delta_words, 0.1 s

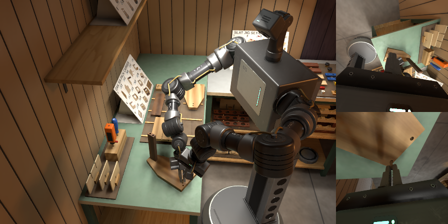R 36 1203 899, 5 93 -37, 99 0 14, 6. L 45 954 737, -26 95 17, -80 -31 52, 0. Base. Camera 1264, -2 65 76, 100 3 0

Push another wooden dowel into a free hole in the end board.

R right 1 down 2 near 2 tipaway 0 close 6 L right 0 B500500500
